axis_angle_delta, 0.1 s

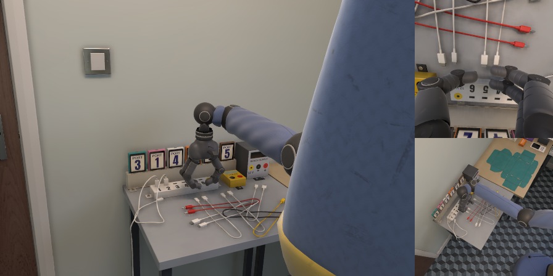R 867 -449 45, 0 1 -100, 32 95 0, 21, tips 0 -23 158, 15 21 160, -15 21 160. Base. Camera 47 349 602, 67 -67 -31, -70 -72 4

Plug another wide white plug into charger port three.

position: -0.5 0.2 -0.1; rotation: 0.84 -0.50 -0.19 0.1; gripper: 2.2; thumb: 0.0 0.0 0.0; index: 0.0 0.0 0.0; middle: 0.0 -0.1 0.0
base: 0.0 0.0 0.0
